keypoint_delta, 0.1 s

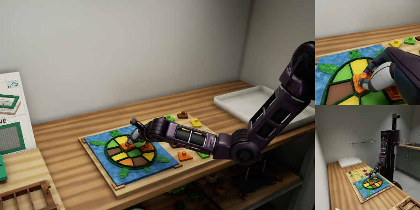R -79 618 927, -65 76 10, 14 -1 99, 5, tips 13 26 104, 13 50 106, 5 37 58, -8 34 51, -18 34 46. Base. Camera 679, 2 45 89, 100 -4 0

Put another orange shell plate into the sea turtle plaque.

R500502501500501504499501495t500501500i500499500m500500500r500500500l500500500 B500500500
